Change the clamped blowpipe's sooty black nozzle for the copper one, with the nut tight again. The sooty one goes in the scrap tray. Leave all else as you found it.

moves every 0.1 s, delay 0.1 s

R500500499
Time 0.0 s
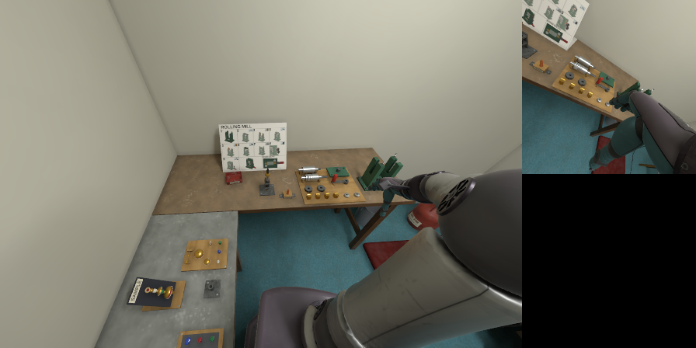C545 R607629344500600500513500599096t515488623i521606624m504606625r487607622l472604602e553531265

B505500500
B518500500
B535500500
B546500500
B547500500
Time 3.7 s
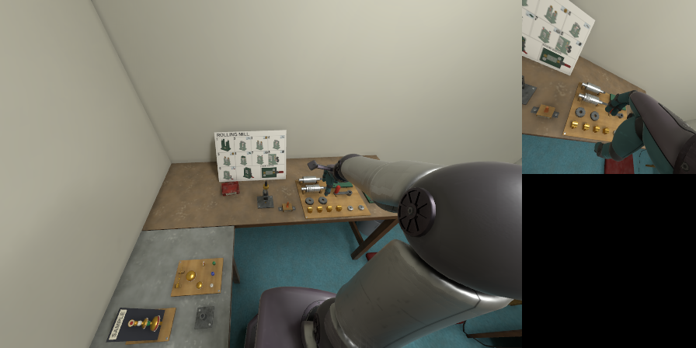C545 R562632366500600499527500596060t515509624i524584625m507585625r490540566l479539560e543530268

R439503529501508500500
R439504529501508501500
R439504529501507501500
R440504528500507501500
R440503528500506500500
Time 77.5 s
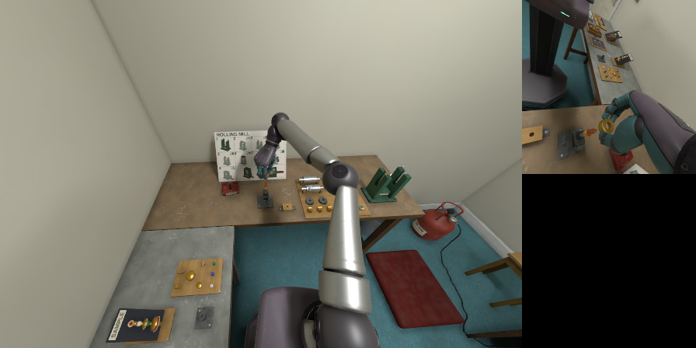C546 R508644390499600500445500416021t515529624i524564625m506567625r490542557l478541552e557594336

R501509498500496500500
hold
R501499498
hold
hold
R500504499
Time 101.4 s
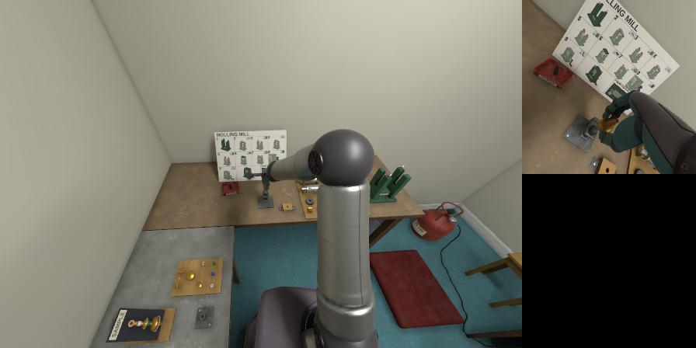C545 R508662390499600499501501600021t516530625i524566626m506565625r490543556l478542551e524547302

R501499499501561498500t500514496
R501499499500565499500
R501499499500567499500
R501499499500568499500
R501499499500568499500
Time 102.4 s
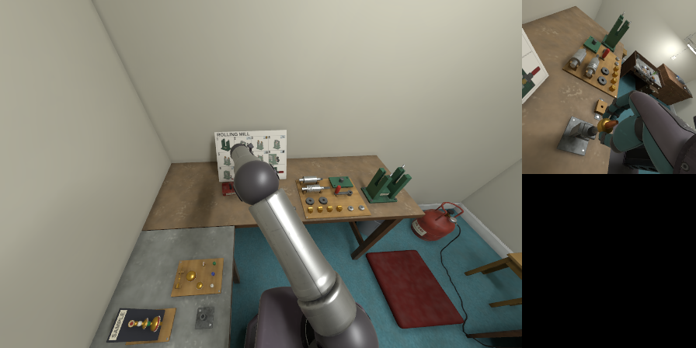C546 R508662390500600501596500472021t515529625i523565625m507564625r490543556l478542551e500575317

Rt500501500i500499500m500499500
R501499498499504500500t500498500i500502500m500502500
R501499498499486501500t501497500i499504500m500504500
R501499498500469501500t501494500i500507500m500507500r500499502l500499501
R501499499500453500500t500495499i500505500m500505500r500499504l501498503e494464472
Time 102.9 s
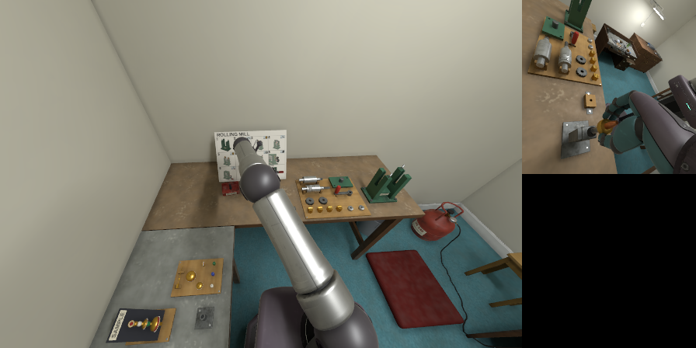C545 R508662390500600500590500456027t515525625i523568625m507567625r490543556l478542551e500577318

R501499498501441500500t500497499l501497504
R501499499500434500500t500500499r500499506l501499505
R501499498500432500500t500501500
R501499498500431500500r500500503l501499503
R500499498501431500500r500500502l500500502
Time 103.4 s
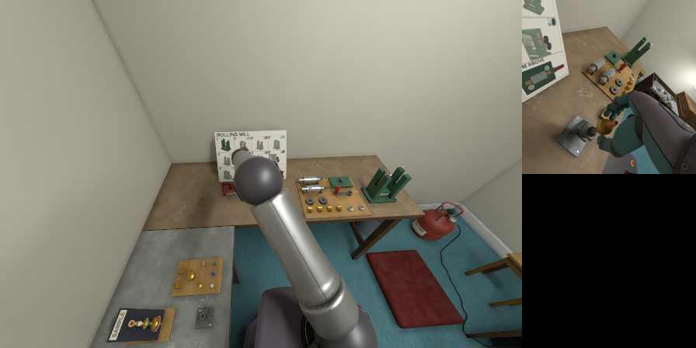C545 R508662390500600499592500539035t515522624i523572625m507571625r490541563l479539557e502558304

R500499498501431500500r500500502l500500502
R500499498501433500500
R500499498500438500500
R501499499500442501500r500499501
R501498500501449501500
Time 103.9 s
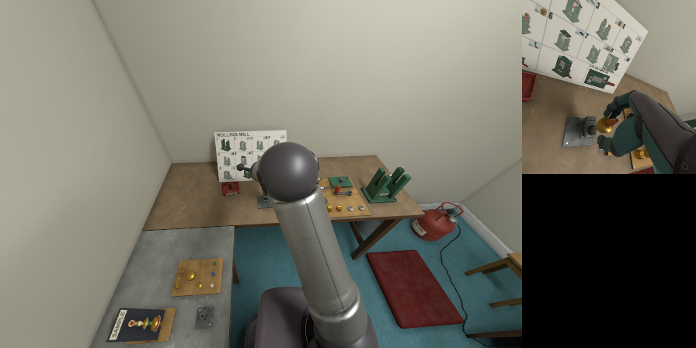C545 R508662390501600499522501597034t515522624i523572625m507571625r490541565l478539559e520547302

R502498501501455501500e584500520
R501497500501460501500
R501498500501460501500e595521521
R501497501501458501500e602534522
R501496501501455502500e603550522
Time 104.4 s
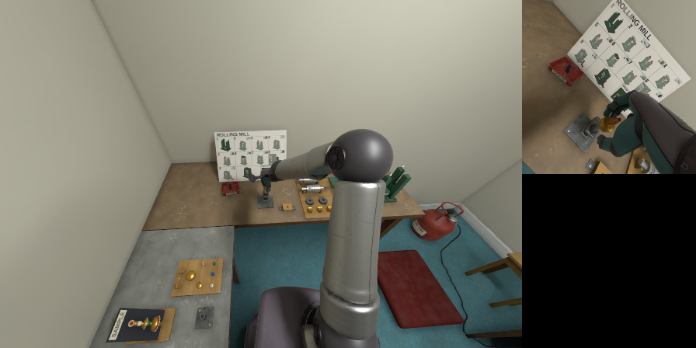C545 R508663389502600499460502591034t515522624i523572625m507571625r490540566l478539559e556551310

R501495502500451502500
R502495502500444502500
R503495503500438502500
R503496503500434502500
R503497502500432502500
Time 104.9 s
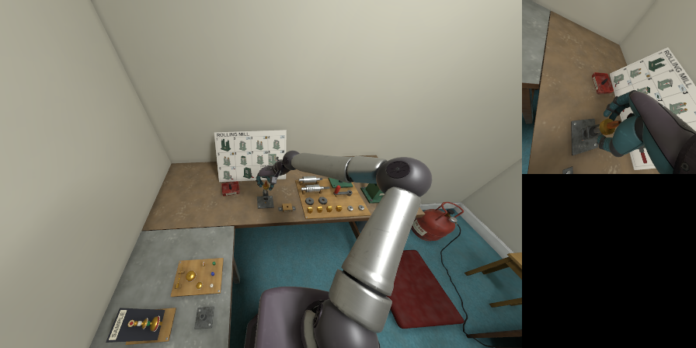C545 R507662390502600500407502537034t515522624i523572625m507571625r490540566l478539559e587583320

R502498500500432502500
R501499499499431501500
R500500499499432501500
R499500499499436500500t500505500i500496500m500495500
R499499498499446500500e437519523
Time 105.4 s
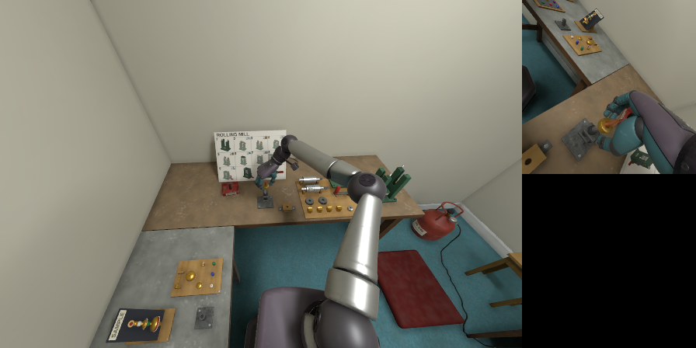C545 R508662390500600501417501444034t515522624i523572625m507571625r490540566l478539559e570601334

R501498498499461499500t500505500i500496500m500495500
R501498498499478499500t500504500i500495500m500495500
Rt500499500m500495500
Rt499500500i501500500m500499500
Rt500506498i500499499m499498498
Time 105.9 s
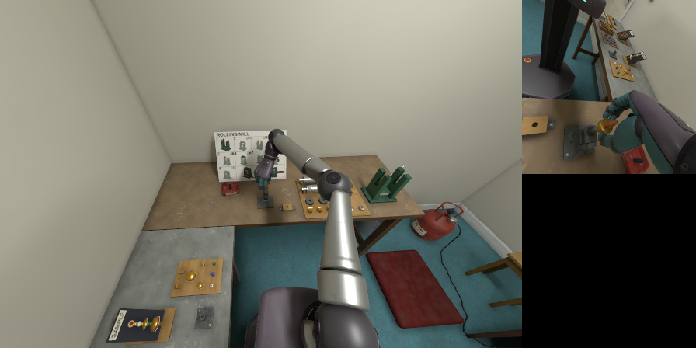C545 R507661390500600500450500414024t516526625i524566626m507565626r490540566l478539559e558604338

R502500499500500500500t500512497i499496498m499495497r500500497l500500498
Rt501515496i499493498m499493497l501500497
R501499498500501500500r500500497
R501499498500510500500r500500497l501501497
R501499499500523500500r500500497
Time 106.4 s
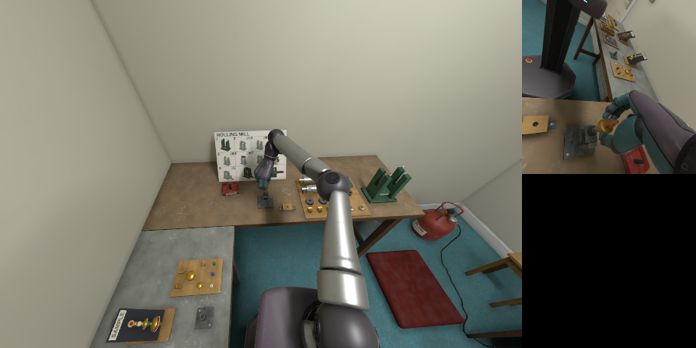C546 R507662390500600500449500414021t515528624i524565625m506564625r490540563l479539556e559603338

R502499499500540500500i499495499l500500498
R502499499500554500500r500500497l500500498e561487477
R502499499501564501500
R502499498501568501500r500501497l500501498
R502499498501569501500
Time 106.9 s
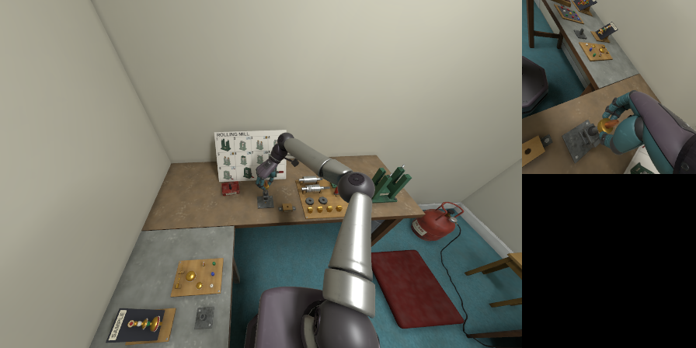C545 R508662390501600500407501462021t515529624i524566625m506565625r490540559l479540553e581596329

R502499498500568501500e530448463
R501499498500568501500t501512497i499494498r500501499l500501499
R501500498501568501500
R501500497501562500500
R501500497501556500500t502512497r499501499
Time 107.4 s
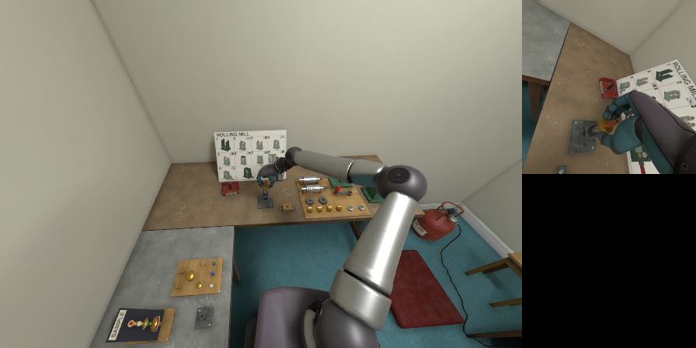C545 R507662390501600499417501556021t514529624i524565625m506565625r490541557l478542551e579568315

R502500498501550500500e403433477
R502500498501546500500
R502499498501542500500e399466478
R502499498501540500500e405480478
R501499498500542500500e412492479
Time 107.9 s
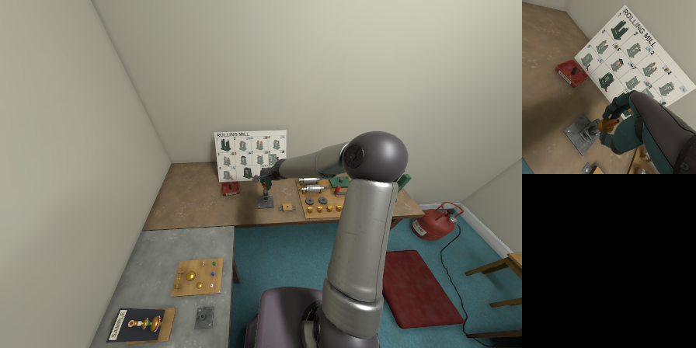C545 R508662390500600499472501596021t515529624i524566625m506565625r490542556l478542551e541547306

R501499498500547499500e416501480
R501499499500552499500
R501499499501558498500
R501499499501563498500
R501499499501567498500e455529508
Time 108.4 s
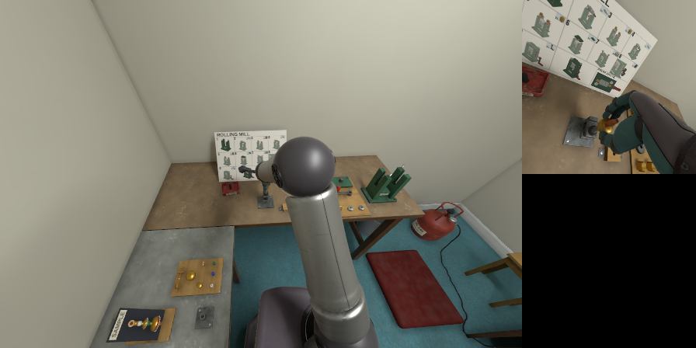C545 R508662390499600499541501591021t516529624i524566625m506565625r490542556l478542551e511550301

R501499499500568499500
R501499498500568499500
R501499498499568500500
R500500498499568499500
R501500499499566500500
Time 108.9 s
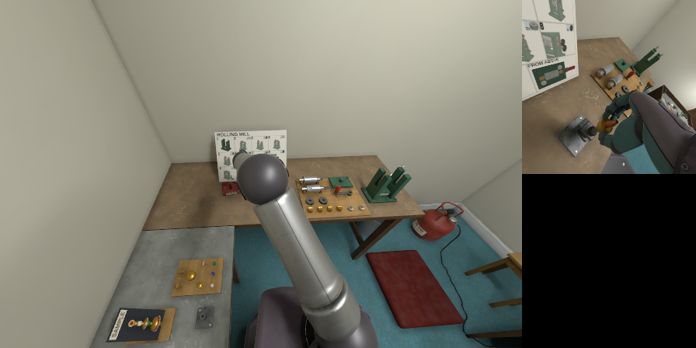C545 R508662390499600500599500516021t516528624i524565625m506564625r490542556l478542551e500566310

R501499499499558500500
R501499499499546500500t500510497i499496499m501496499r500501500
R501499498499528500500t500503500i500499500m500499500
R501499498500511500500t500499500i500501500m500501500r500499500
R501499498500492500500t501497500i500503500m499503500r500499500
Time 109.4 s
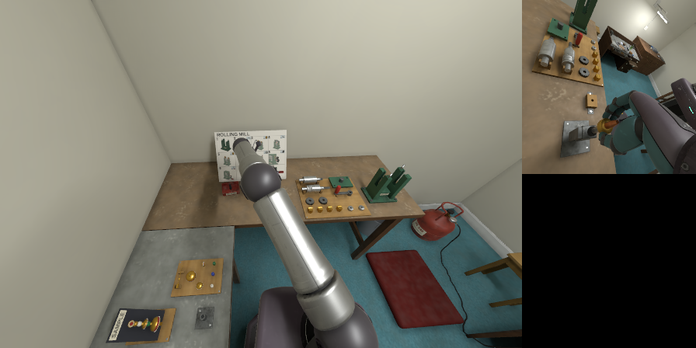C546 R508662390500600500586500449023t515527624i524565625m506564625r490543556l478542551e502580321

R501500499500477500500t501496500i500505500m500504500
R501499499500459500500m500504500
R501499499500445500500t500498500i500501500m500504500r500500501l500500501e496459468
R501498498500436500500i500500501r500499504l501498503
R501499498500432500500i500501500m500502500l501497503
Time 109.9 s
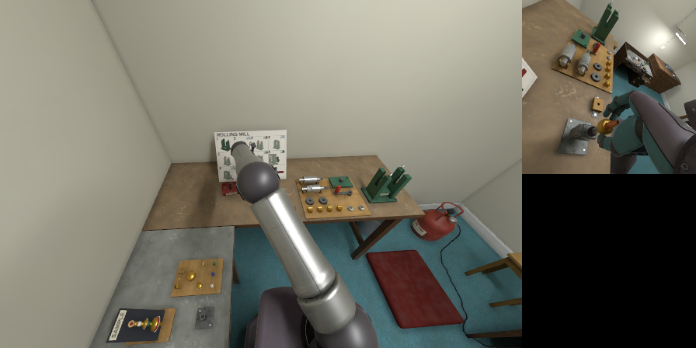C545 R508662390500600500600500493032t516523624i524570625m506570625r490541557l478542552e500567311

R501499498500431500500i500501500r500499507l500499502
R500499498500431501500m501501500l501498503
R500499498500432501500r500500504l501500505
R500499498501432501500r500500502
R501499498501436501500
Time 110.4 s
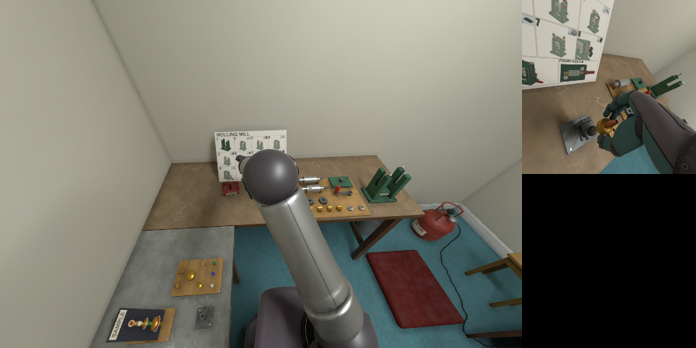C545 R508662390500600499561501579033t516523624i524571625m506571625r490540565l479539558e510551301

R501499498501440501500t499500500r500500501l500500501
R501499499501446501500
R501498500501453501500e579497519
R501497500501458501500
R501497500501461501500e591516521
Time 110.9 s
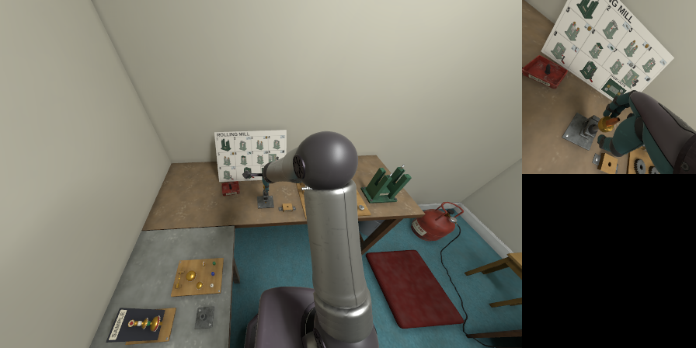C545 R508663390501600499486501599033t515523624i524571625m507572625r490540566l479539559e537547306

R501497501501459501500e599529522
R501497501501457501500
R501496501500453502500
R501495502500447502500e596582523
R503494503500440502500e575593525
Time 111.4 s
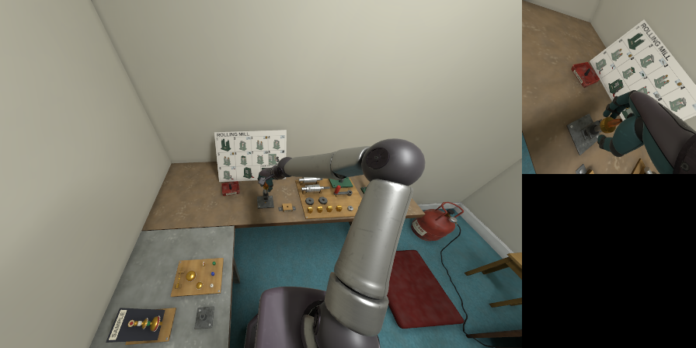C545 R507663389502600499431502572033t515523624i524571625m507572625r490540566l479539559e577566315

R503495503501435502500
R503497501500432502500
R502498500500432502500
R501499499499432501500
R500500499499432501500
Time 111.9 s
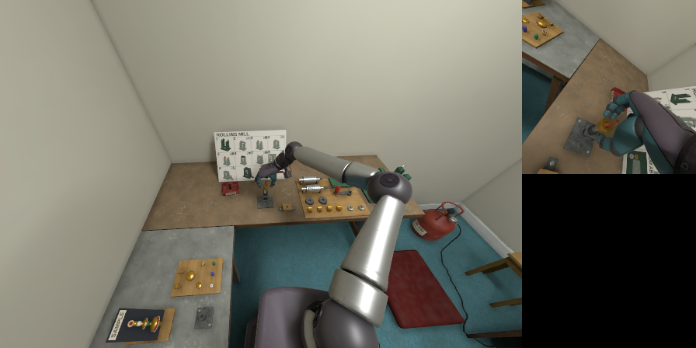C545 R508662390501600501401501487033t515523624i524571625m507572625r490540566l479539559e583596327

R499500499499433500500t500505500i500496500m500495500
R499499499499442500500
R499498498499454500500t500505500m500495500
R500498498499471499500t500504500i500496500m500495500
Rt500499500m500495500
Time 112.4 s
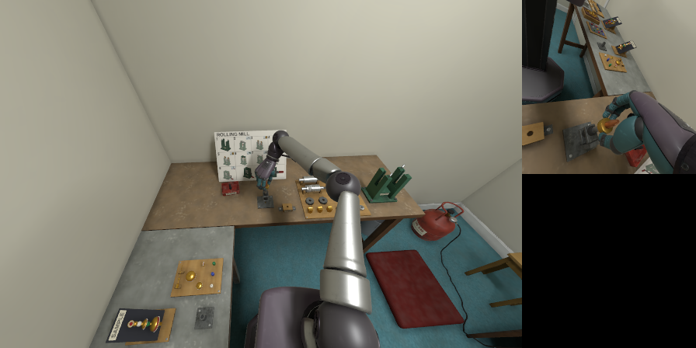C546 R508662390499600500443500418025t515527625i524567625m507567625r490540566l479539559e560603337

Ri500496500m500498500
Rt500505499i499500500m500498499
R502499499500500500500t501512497i499498499m500497498r500500498l500501498
Rt501516496i499495498m499493497r500500497l501500497
R501499499500506500500t501515496i499493498m499492497l501500497e507504499
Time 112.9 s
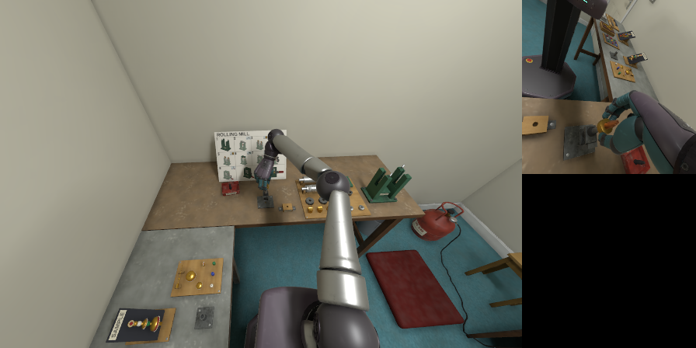C545 R507662390500600500450500413022t515528624i524566625m507565625r490540565l479539558e558603338

R501499499500518500500t501515496i499492498r500500497l501501498
R501499499500532500500r500500497l501500498
R502499499500545500500l500500498
R502499499501553500500m500492497r500500497l500500498
R502499499501557501500
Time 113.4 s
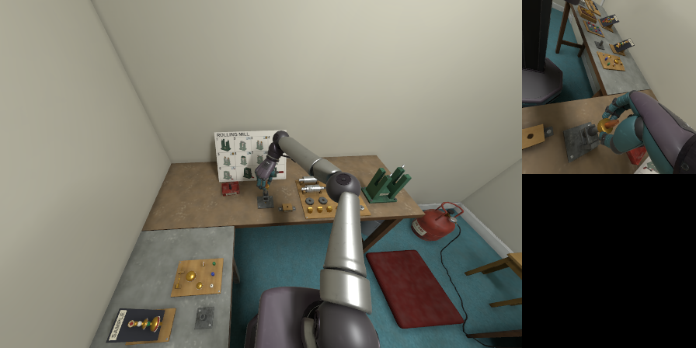C545 R508662390501600500422500437021t514529624i524565625m506565625r490540561l479539555e572601333

R502499498501558501500r500501497l500501498e553475469
R502499498500558501500
R502499498500555501500
R502499498500548501500r500501498l500501499
R502499498501536501500
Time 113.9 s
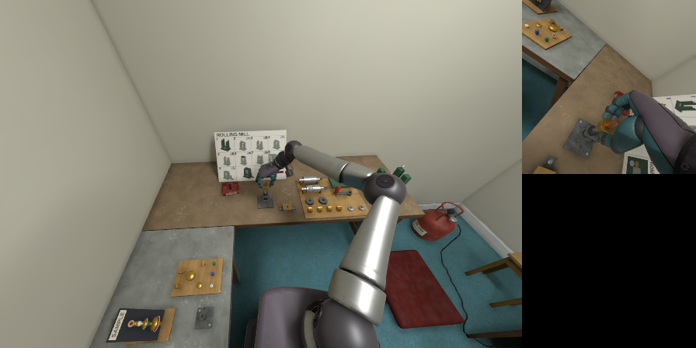C545 R508662390501600499401501513021t514529624i524565625m506565625r490541558l479541552e588587321

R502499499501521501500
Rt503514496r499502499l500501499
hold
hold
hold
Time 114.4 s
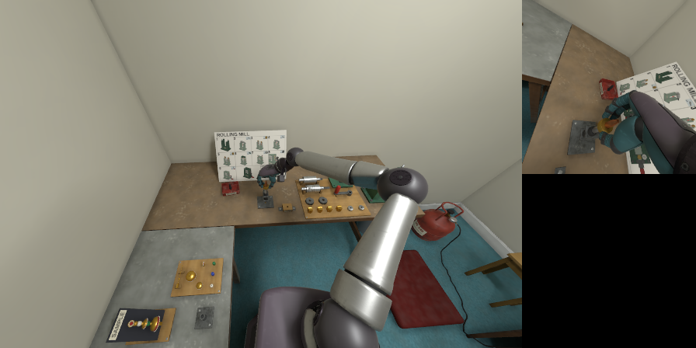C545 R508662390499600500407500537021t515529624i524565625m506565625r490543556l478542551e588582318

R501499499500508499500t503522492i498488496m500487494r500500501
R501499499500515499500t504530488i497484495m500483493
R501499498500522499500t504531487i497483494m499483492
R501499498500524500500
R501499498500524500500r500500499
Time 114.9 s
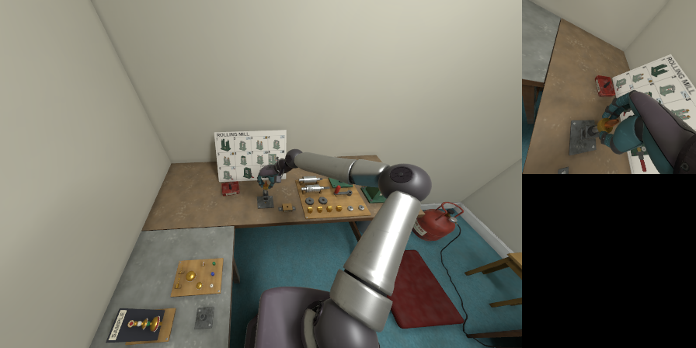C545 R508662390500600500415500552020t514530624i524565625m506565625r490543557l478542551e584573316

R501499499500524500500m500482492
R501499499500524500500
R502499499500524500500
R502499499500519500500
R502499499500514499500t510531488
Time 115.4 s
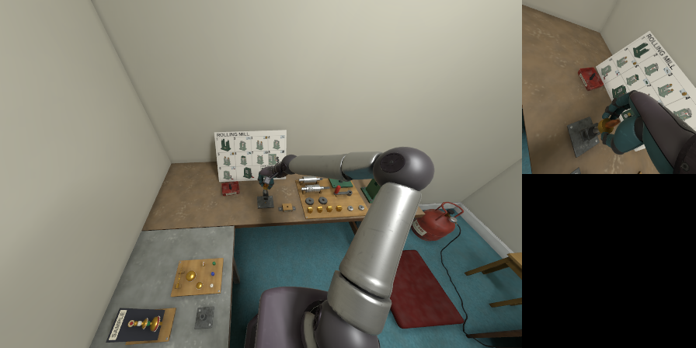C545 R508662390500600499437500578020t510530624i524564625m507565625r490543556l478542551e569558312

R502499499500511499500
R502499499500509499500
R501499498500509500500
R501499498500508500500t512531487
R501499499500498500500
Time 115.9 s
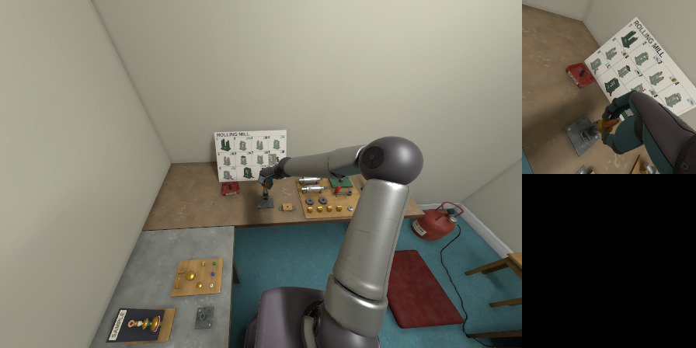C545 R508662390500600500449500586019t510530624i524564625m506565625r490543556l478542551e560553310

hold
hold
hold
Rt512531487i497483494
R500499498500502500500
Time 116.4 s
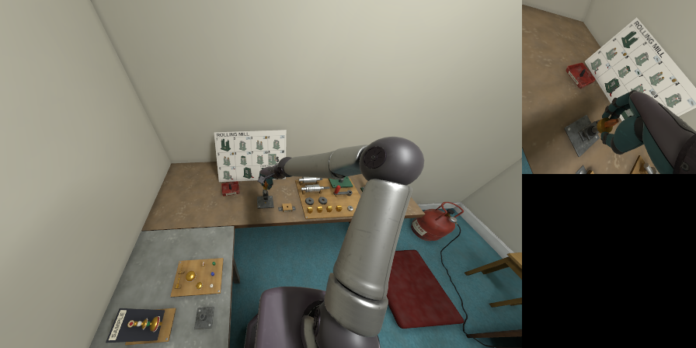C545 R508662390500600500446500584019t511530624i524565625m506564625r490543556l478542551e563554311

R500499497500506500500
R500499497501510500500t513532487
R500500497501513500500
R500499497500512500500
R500499497500509500500
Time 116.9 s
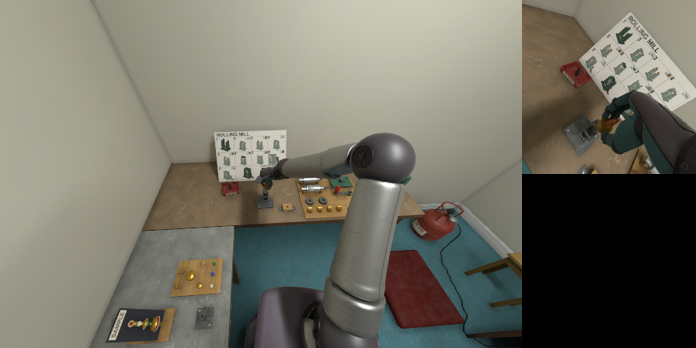C545 R508662390500600500457500590019t511530624i525565625m506564625r490543556l478542551e553550309

Rt514531487i496482494
hold
Rt515532486i496482493
R500499498
hold
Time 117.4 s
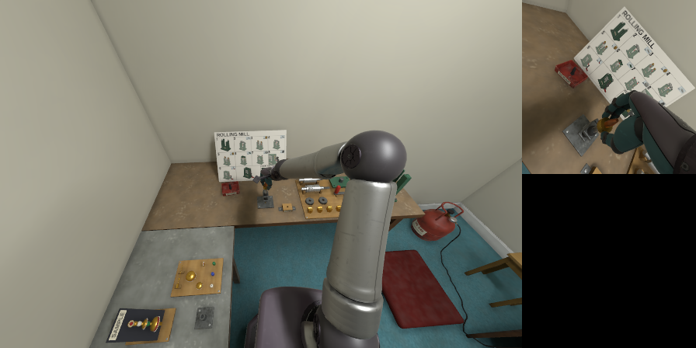C545 R508662390500600501460499592019t512530624i524565625m506564625r490543556l478542551e550549308

R500500498499503500500
R500499497500505500500
R499500497500508500500
R499499497500508500500
R499499498500507500500
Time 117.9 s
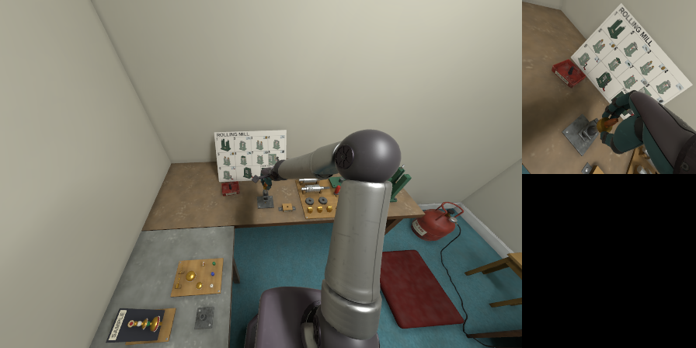C545 R508662390500600501466499594019t513530624i524565625m506564625r490543556l478542551e545548307

Rt515532486i496481493
R500499498
hold
Rt507532486
hold
Rt503518494i498490497m500490496
Rt500502500i500499500m500499500
Rt500498500i500502500m500502500
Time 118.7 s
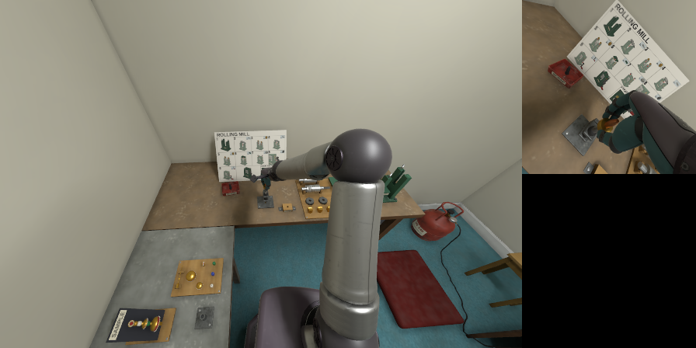C545 R508662390500600501469499595021t519529624i524565625m506565626r490543556l478542551e543547306

Rt501496500i500504500m500503500
Rt500490500i500509500m500508500r500499502l500499501
Rt498490500i500511500m500510500r500498504l500499503
Rt497494500i500506500m500507499r500499503l500498503
Rt497498500i499500500m500502500r500499506l501498506
